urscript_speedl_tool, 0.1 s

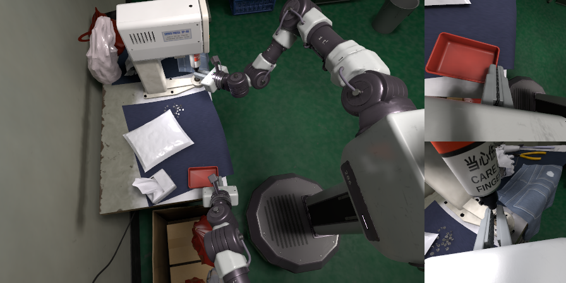R -76 805 643, -74 39 55, 60 0 80, 8. L 16 845 204, -4 71 71, 100 0 5, 1. Camera 868, -1 92 38, 100 1 0

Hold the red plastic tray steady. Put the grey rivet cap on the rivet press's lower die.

speedl(in_tool([-0.008, 0.001, -0.003, 0.00, 0.00, 0.00]), a=5) # right
rq_move(235) # right
speedl(in_tool([0.000, 0.000, 0.000, 0.00, 0.00, 0.00]), a=5) # left
rq_move(255) # left
